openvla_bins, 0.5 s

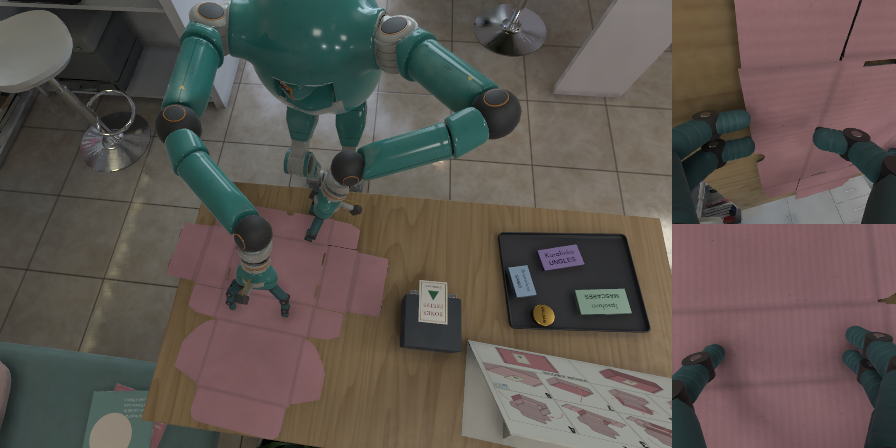R -180 193 870, -9 74 66, -98 -19 8, 105, tips 0 -62 145, 12 61 147, -12 61 147. L -60 0 941, -37 49 79, -21 79 -58, 47, tips 0 31 130, 12 -34 133, -12 -31 130. Base. Camera 891, -5 -37 -93

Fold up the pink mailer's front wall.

128 128 128 128 128 128 217 128 128 128 128 128 128 128 128 128 127 123 113 128 128 128 87 128 128 128 128 130 126 128 128 128 128 128 128
